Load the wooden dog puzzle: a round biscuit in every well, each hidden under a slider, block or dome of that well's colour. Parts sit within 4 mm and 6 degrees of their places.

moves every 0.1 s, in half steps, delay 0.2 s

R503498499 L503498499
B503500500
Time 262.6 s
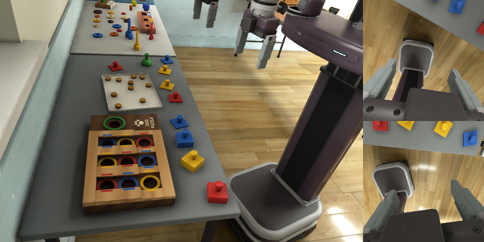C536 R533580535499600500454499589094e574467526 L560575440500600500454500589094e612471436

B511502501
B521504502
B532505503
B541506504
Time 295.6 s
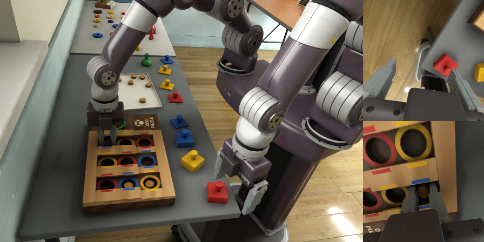C536 R462636404499600499402499480023e504530431 L545618351500600500450500586094e577501370

hold
hold
hold
R502494501
R502486501
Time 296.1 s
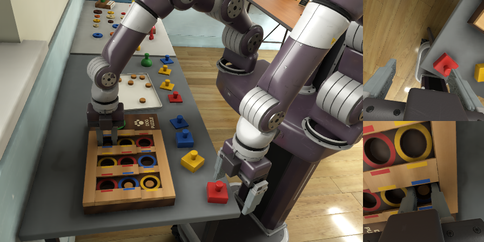C536 R462636404499600499402499480028e504530431 L545618351500600500450500586094e577501370

R502472504
R503458511
R507456536
R514464565500500500506
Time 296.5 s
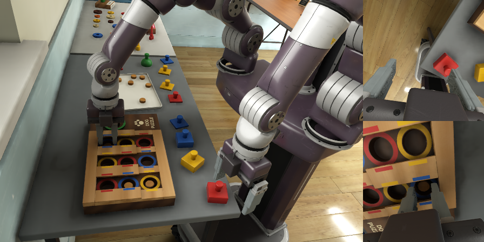C536 R462632404499600499402499480028e504528432 L545618351500600500450500586094e577501370

R520478587
R522490600
R521496604
R521498604
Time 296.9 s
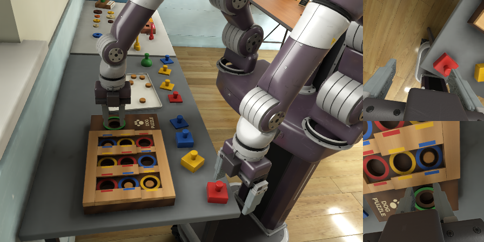C536 R465626419499600499402499481034e508519440 L545618351500600500450500586094e577501370

R523498605
R523500605
R521504604
R523508605
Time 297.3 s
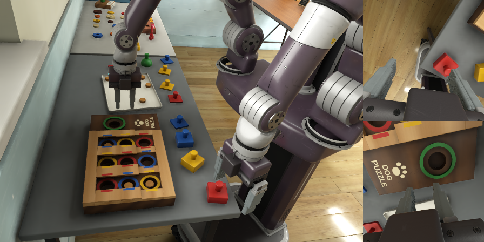C536 R470626442499600499402499480034e510513452 L545618351500600500450500586094e577501370

R523516605
R523524605
R521528604
R522530602
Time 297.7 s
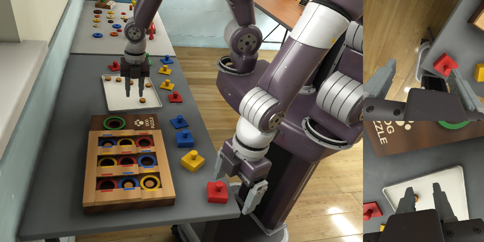C536 R474629464499600499402499480034e510511465 L545618351500600500450500586094e577501370

R522530602503498499500
R523530605
R521524604
R521518597
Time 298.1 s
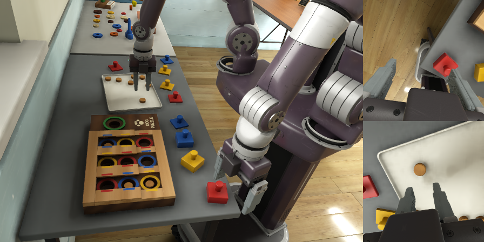C536 R479635486500600499402500480034e508515478 L545618351500600500450500586094e577502370

R516510573
R513504546
R506500522
hold
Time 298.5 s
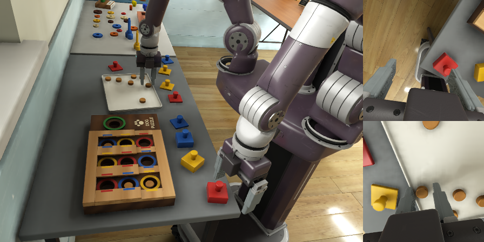C536 R483639505500600499402500480034e509518492 L545618351500600500450500586094e577502370

hold
hold
hold
hold
